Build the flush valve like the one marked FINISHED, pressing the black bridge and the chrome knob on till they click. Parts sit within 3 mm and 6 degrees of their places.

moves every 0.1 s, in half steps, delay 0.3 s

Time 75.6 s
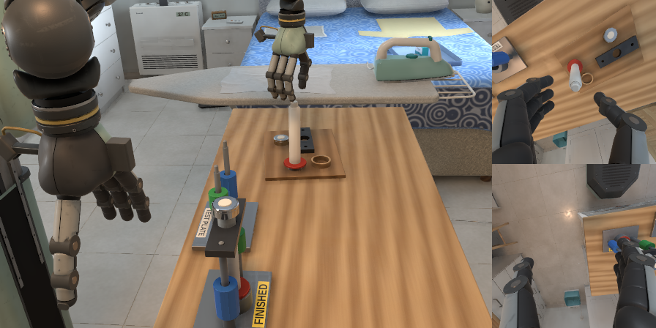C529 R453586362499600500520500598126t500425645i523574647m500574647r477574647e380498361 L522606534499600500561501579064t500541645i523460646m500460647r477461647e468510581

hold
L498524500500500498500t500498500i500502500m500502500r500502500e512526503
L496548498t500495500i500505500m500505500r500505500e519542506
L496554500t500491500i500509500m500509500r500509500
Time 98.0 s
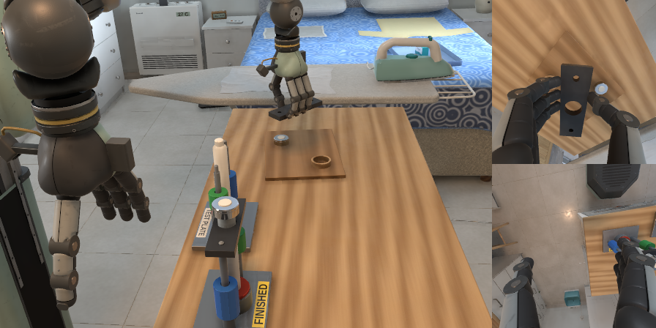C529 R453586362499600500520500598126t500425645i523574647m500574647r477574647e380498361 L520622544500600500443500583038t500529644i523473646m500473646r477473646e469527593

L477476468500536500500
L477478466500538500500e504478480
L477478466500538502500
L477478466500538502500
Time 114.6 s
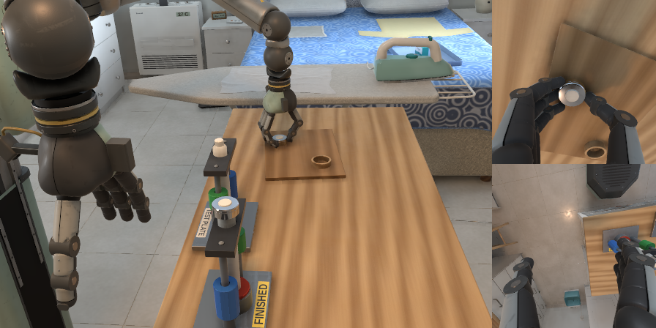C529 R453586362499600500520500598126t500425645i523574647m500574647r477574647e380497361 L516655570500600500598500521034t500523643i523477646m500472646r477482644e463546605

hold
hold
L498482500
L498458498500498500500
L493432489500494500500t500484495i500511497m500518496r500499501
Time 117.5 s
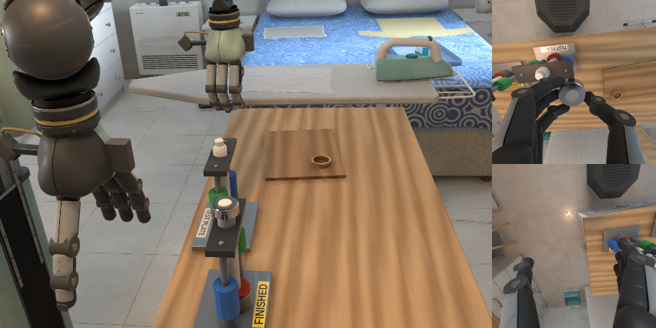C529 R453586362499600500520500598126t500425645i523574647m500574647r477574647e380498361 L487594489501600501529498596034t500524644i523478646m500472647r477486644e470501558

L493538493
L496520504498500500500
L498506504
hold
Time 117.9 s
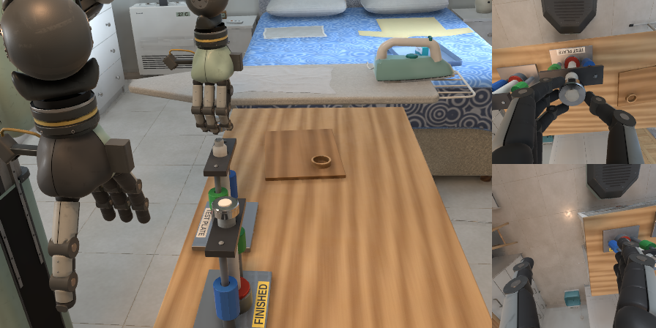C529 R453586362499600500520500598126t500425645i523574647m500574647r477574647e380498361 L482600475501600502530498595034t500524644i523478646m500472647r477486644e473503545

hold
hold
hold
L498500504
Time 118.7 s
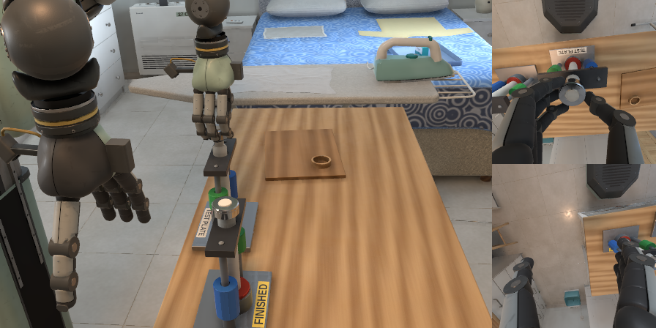C529 R453586362499600500520500598126t500425645i523574647m500574647r477574647e380498361 L482603475501600501530499595034t500524644i523478646m500472647r477486644e474506545

L498508502
L498508502
L498508502
L498510502
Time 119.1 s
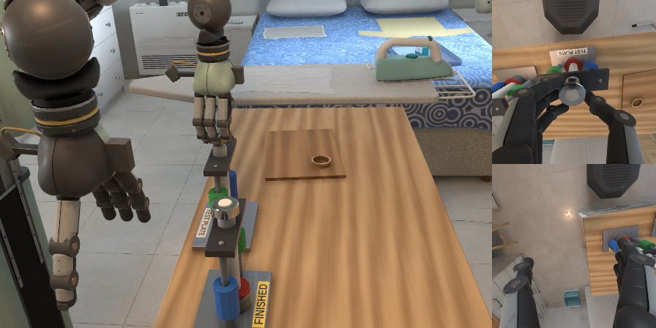C529 R453586362499600500520500598126t500425645i523574647m500574647r477574647e380498361 L482605475500600500530500596034t500524645i523478646m500472647r477486644e475507545

L498508502
L498508504
L496512504t500484495i500510497m500517495r500501500
L496516504t500482494i500511497m500519495r500502500
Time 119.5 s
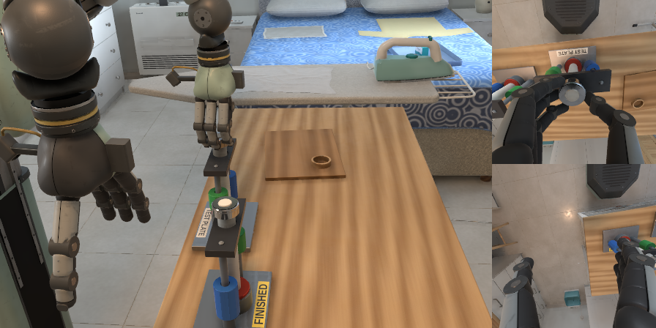C529 R453586362499600500520500598126t500425645i523574647m500574647r477574647e380498361 L482607475500600500530500595034t500524644i523478646m500472647r477486644e476508545

L498520504t500479492i500512496m500520494r500503499
L498522504t500478491i500511497m500516496r500503499
L496526504
L496528504
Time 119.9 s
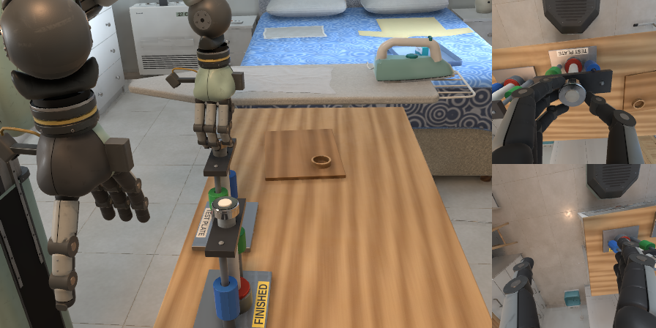C529 R453586362500600500520500598126t500425645i523574647m500574647r477574647e380498361 L482608475500600500530500596033t500524644i523478646m500473647r477487644e476509545

L496532502
L496532502
L498498502
hold
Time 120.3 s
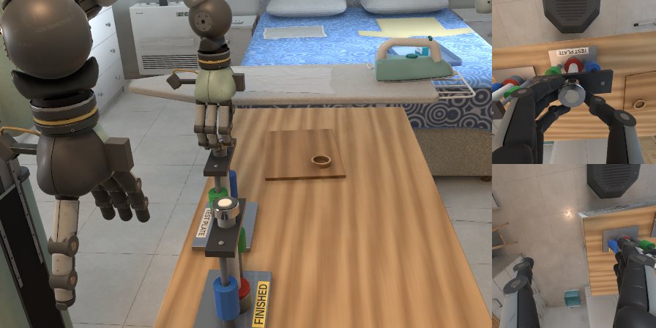C529 R453586362500600500520500598126t500425645i523574647m500574647r477574647e380498361 L482608475500600500530500596033t500522643i523478645m500472646r477489643e477509545

hold
hold
hold
hold
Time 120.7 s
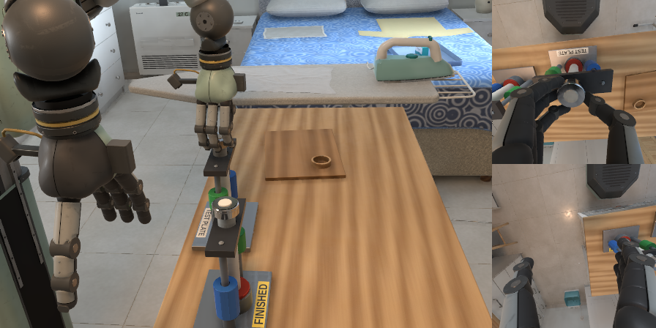C529 R454587362499600500520500598126t500425645i523574647m500574647r477574647e380498361 L483609475499600500530500595032t500521643i523476646m500472647r477489643e476510544

L496496504t500486496i500511497m500515497r500497501
L494494504t500488496i500510497
L496492504
L496492502t500484494i500511497m500516496r500499500
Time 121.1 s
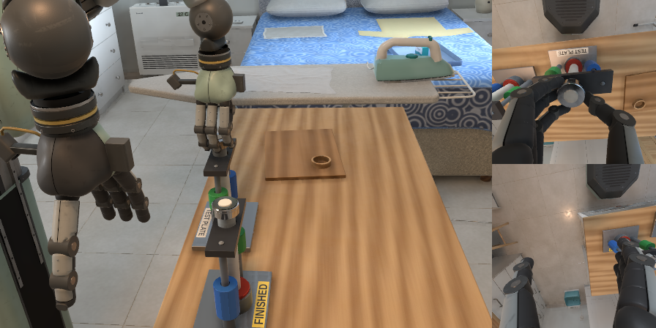C529 R453586362499600500520500598126t500425645i523574647m500574647r477574647e380498361 L482609475500600500530500595032t500521643i523476646m500471647r477489643e476509545

L496492502t500482493i500512496r500501499
Lt500480492i500513496m500518495r500503499
hold
hold
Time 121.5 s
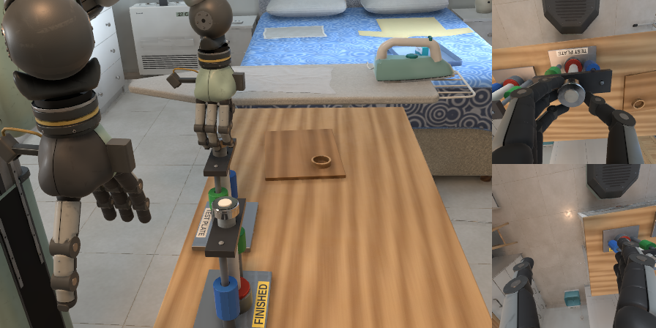C529 R453586362499600500520500598126t500425645i523574647m500574647r477574647e380498361 L482608475500600500530500596033t500522644i523477646m500472647r477486644e476509545

L496500502t500490497i500507498m500509498r500499500
L496502502t500501500i500501500m500501500
L496504502i500499500m500499500r500498500
L496504502t500501500r500498500
Li500499500m500499500r500498501
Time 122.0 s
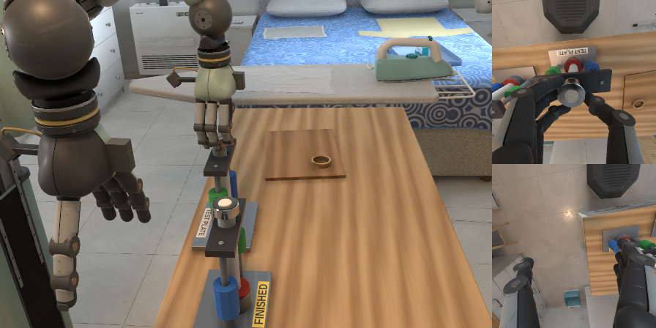C529 R453586362499600500520500598126t500425645i523574647m500574647r477574647e380498361 L482608475500600500530500596033t500522644i523477646m500472647r477489643e476509545

L496502502t500501500i500499500m500499500r500497501
Lt500505500i500495500m500495500r500494501
L498500504t500510500i500491500m500491499r500485502
L498484504t500516500i500489500m500490499r500481502
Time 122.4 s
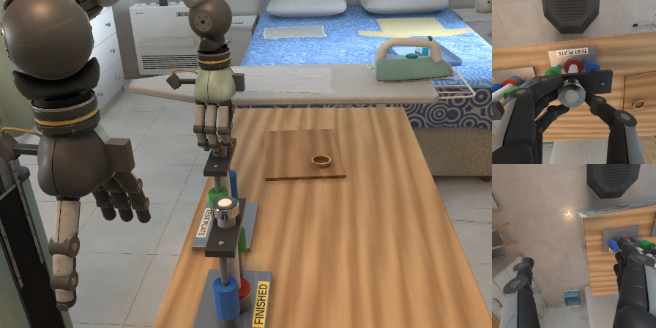C529 R453586362499600500520500598126t500425645i523574647m500574647r477574647e380498361 L482608475500600500530500596037t500525644i523475647m500470647r477486644e476509545

L496462504t500514500i500488500m500490499r500480502
L485448511t500513501i500489500m500491500r500483501
L468444523m500494500
L447448539m500498500e479468538
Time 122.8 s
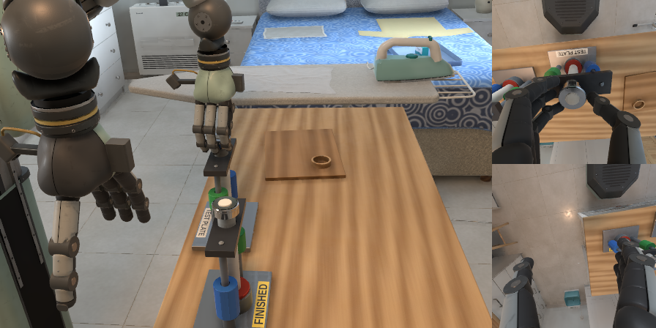C529 R453586362499600500520500598126t500425645i523574647m500574647r477574647e380498361 L482608475500600500530500595051t500532644i523468647m500463647r477475645e476509545

L428458548t500502500m500501500r500497500e478470546
L424470552m500502500e482480546
L428476550e484486544
L447482537
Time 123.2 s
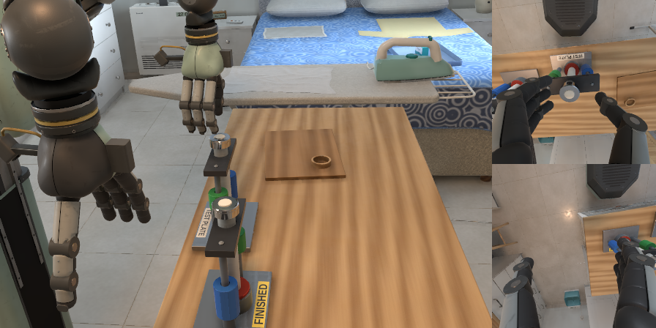C529 R453586362499600500520500598126t500425645i523574647m500574647r477574647e380498361 L476596479500600500530500595071t500544645i523458647m500455647r477459647e472503551

L466488523
L483494511
hold
L498500504
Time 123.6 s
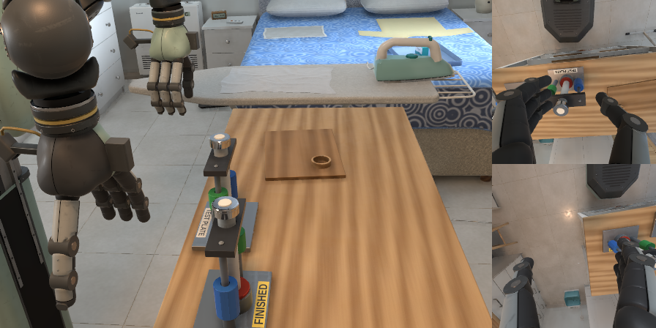C529 R453586362499600500520500598126t500425645i523574647m500574647r477574647e380498361 L461591489500600500530500596070t500544645i523457647m500457647r477458647e468499561

hold
hold
hold
hold
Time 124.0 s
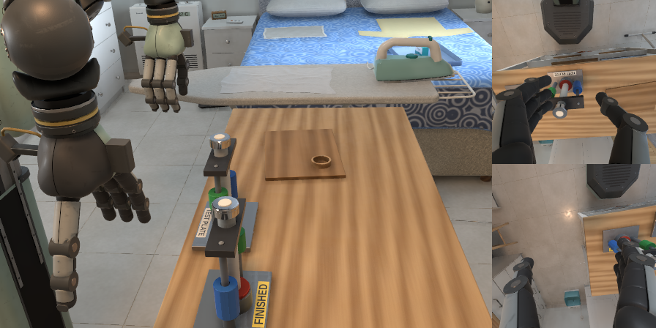C529 R453586362499600500520500598126t500425645i523574647m500574647r477574647e380498361 L459590490500600500530500596070t500544645i523457647m500457647r477458647e468498562

hold
hold
hold
hold
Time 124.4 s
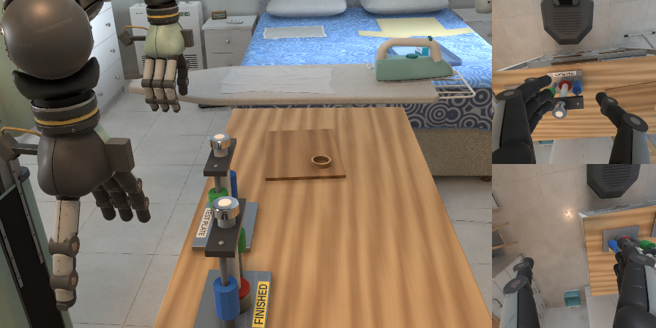C529 R453586362499600500520500598126t500425645i523574647m500574647r477574647e380498361 L459590490500600500530500596070t500544645i523457647m500457647r477458647e468499562

hold
hold
hold
hold
